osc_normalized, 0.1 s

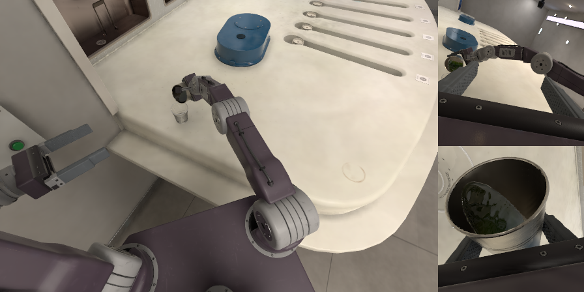R 783 -109 122, 74 12 -66, 63 22 75, 85. L 349 186 394, 43 -90 -7, -88 -44 18, 110. Camera 11 -20 768, 52 -17 -84, -30 -95 0

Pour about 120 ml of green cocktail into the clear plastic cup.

[0.000, 0.000, 0.003, -0.030, -0.001, 0.006, -0.36, 0.000, 0.000, 0.000, 0.000, 0.000, 0.000, -1.00]
